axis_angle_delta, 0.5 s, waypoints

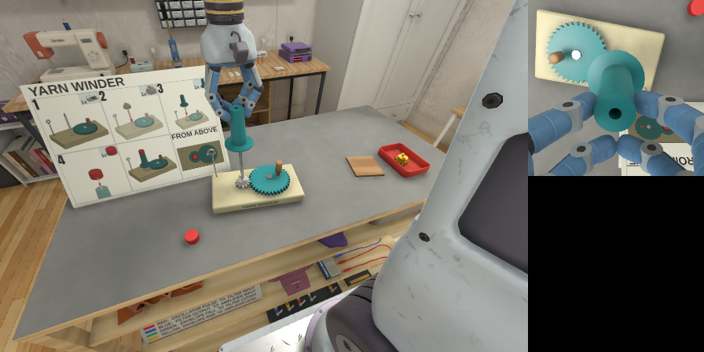R 735 78 243, 0 1 -100, -5 100 1, 24, tips 19 -20 146, 18 20 146, -18 7 143, -18 -7 143. Camera 318 162 451, 68 -24 -69, -34 -94 0

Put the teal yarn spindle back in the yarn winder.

position: 0.0 0.0 -1.6; gripper: 0.8; thumb: 0.0 0.8 -0.3; index: 0.0 -1.2 -0.4; middle: 0.0 -0.2 -0.1; ring: 0.0 0.2 -0.1
